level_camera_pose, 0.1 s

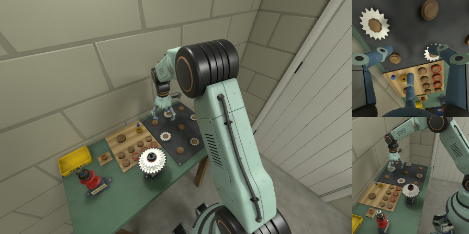R -63 544 546, 1 100 -1, -13 0 -99, 78, tips 0 -47 147, 41 23 147, -41 23 146. Base. Camera 645, 0 71 70, 100 0 0
R484636387501600499487500401078t500500500i500500500m500500500 B500500500

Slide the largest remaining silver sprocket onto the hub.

R486641398501600500484500401078
